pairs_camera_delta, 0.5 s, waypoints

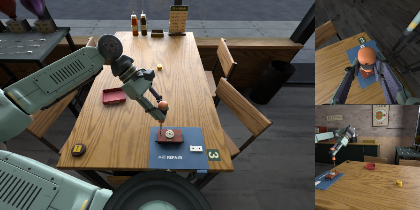R 12 19 503, 62 71 32, -49 68 -55, 32. Base. Head 0 50. Camera 597, 0 -64 -77

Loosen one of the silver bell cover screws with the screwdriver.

position x=+1 y=+2 z=+0 rotation rx=+10.3 ry=-15.2 rz=+12.7 grip=-3
